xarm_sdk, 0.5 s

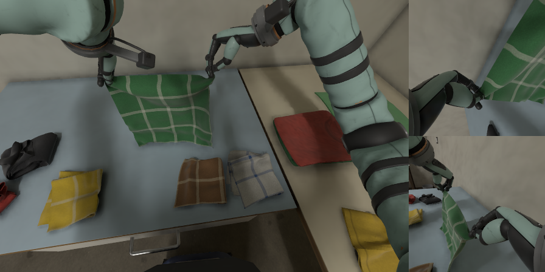R 544 -56 347, -32 44 -84, 81 58 0, 0, tips 13 48 98, 17 36 101, 5 44 104. L 533 163 345, -4 37 -93, -100 -10 1, 0, tips 17 -43 102, 17 -49 106, 4 -29 100. Base. Head -5 38. Camera 228 -8 566, 57 -7 -82, -8 -100 3
right.set_servo_cartesian([543.9, -55.7, 346.7, -180.0, -33.0, 125.6])
right.set_gripper_position(0)
right.move_thumb(12.8, 48.0, 98.4)
right.move_index(17.3, 36.0, 100.8)
right.move_middle(5.2, 44.5, 104.3)
left.set_servo_cartesian([533.2, 163.5, 344.8, 179.6, 21.8, -84.6])
left.set_gripper_position(0)
left.move_thumb(17.4, -43.0, 101.7)
left.move_index(17.3, -49.0, 106.0)
left.move_middle(4.2, -28.8, 99.6)
base.move(0.0, 0.0, 0.0)
head.move(-5.0, 38.1)

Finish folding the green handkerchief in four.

right.set_servo_cartesian([582.3, -53.4, 314.2, -180.0, -32.9, 125.6])
right.move_thumb(16.5, 62.0, 88.6)
right.move_index(15.8, 26.1, 95.1)
right.move_middle(4.4, 35.6, 99.7)
left.set_servo_cartesian([571.2, 166.0, 312.5, 179.8, 21.8, -84.6])
left.set_gripper_position(5)
left.move_thumb(17.3, -65.6, 87.1)
left.move_index(16.2, -25.0, 94.1)
left.move_middle(4.2, -29.0, 99.7)
base.move(-0.1, -0.1, 0.0)
